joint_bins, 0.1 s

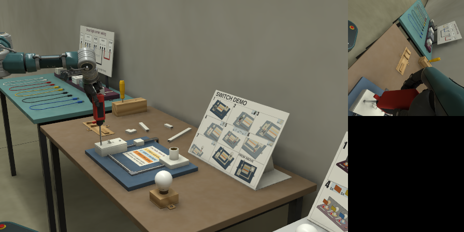R joints 94 136 -92 86 124 -83 -113, 115 -630 227, 23 -24 -94, 59 81 -6, 35, tips 20 17 124, 22 67 126, 5 68 125, -10 43 56, -22 42 50. Torso joints 778. Base. Camera -1173 -1685 688, 84 45 -31, 47 -88 -1

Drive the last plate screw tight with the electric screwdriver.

128 128 128 128 128 128 128 54 129 128 128 128 128 128 128 128 128 128 128 128 128 128 128 128 128 128 128
